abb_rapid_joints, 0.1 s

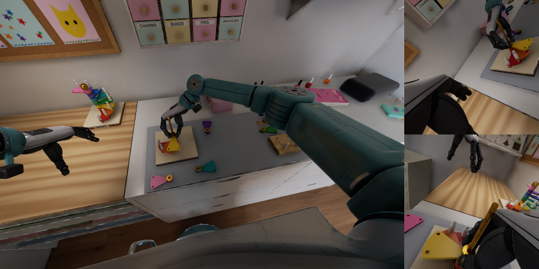R joints 80 13 -86 60 114 -60 -32, 500 30 90, -34 10 -93, 27 96 1, 15, tips 16 31 124, 24 59 126, 7 63 125. L joints 66 84 -64 130 71 -55 25, 415 304 171, 0 0 -100, -91 42 0, 96, tips 15 12 123, 21 -106 124, 4 -106 125. Torso joints 339. Base. Head -12 52. Camera 131 -16 537, 60 -13 -79, -21 -98 0
T_ROB_R: MoveAbsJ [80.0,12.9,-86.0,60.3,114.0,-59.6,-32.4], vmax, fine, tool0;
T_ROB_R: g_MoveTo 15.1;
T_ROB_R: Set_thumb [15.5,31.1,124.4];
T_ROB_R: Set_index [24.0,59.4,125.5];
T_ROB_R: Set_middle [6.5,62.9,125.3];
T_ROB_L: MoveAbsJ [66.4,84.3,-63.8,130.2,70.9,-55.3,25.1], vmax, fine, tool0;
T_ROB_L: g_MoveTo 96.0;
T_ROB_L: Set_thumb [15.2,12.0,123.1];
T_ROB_L: Set_index [21.2,-105.7,124.2];
T_ROB_L: Set_middle [4.1,-106.2,125.3];
Set_torso [338.5];
Set_base [0.0,0.0,0.0];
Set_head [-12.0,51.9];

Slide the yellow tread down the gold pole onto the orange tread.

T_ROB_R: MoveAbsJ [80.1,12.8,-86.0,60.1,114.0,-59.7,-32.5], vmax, fine, tool0;
T_ROB_R: g_MoveTo 13.1;
T_ROB_R: Set_thumb [15.5,31.0,124.5];
T_ROB_R: Set_index [24.1,59.4,125.6];
T_ROB_R: Set_middle [6.4,62.9,125.3];
T_ROB_L: MoveAbsJ [66.4,84.3,-63.8,130.2,71.0,-55.3,25.1], vmax, fine, tool0;
Set_base [0.1,0.1,0.0];
Set_head [-11.9,51.9];
